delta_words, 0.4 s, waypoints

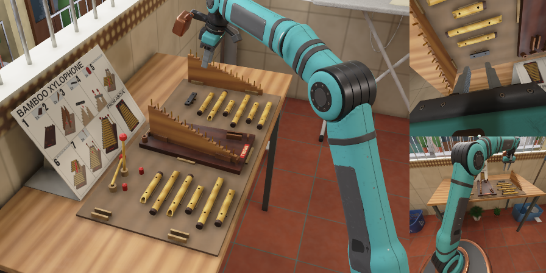R 10 683 1333, -21 98 8, -35 0 -94, 32. Camera 1646, 0 60 80, 100 0 0

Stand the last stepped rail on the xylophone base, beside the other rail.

R right 27 down 27 away 128 tipnear 1 ccw 1 tipright 4
